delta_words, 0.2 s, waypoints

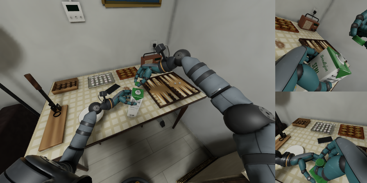R 0 285 379, -57 77 -28, -45 0 89, 12, tips 16 29 124, 15 66 126, 6 45 65, -10 42 58, -21 41 53. L -18 412 383, 95 31 0, -1 5 -100, 62, tips 17 -9 124, 21 -86 126, 4 -86 126, -13 -87 121, -28 -84 109. Camera 580, 0 68 74, 100 0 0

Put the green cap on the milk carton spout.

R right 0 tipaway 0 close 12t502506498i501494499m500500500r500500500l501499500 L right 8 down 5 near 8 tipaway 0 close 15t502484499i500507500m500504499r500503500l499503500
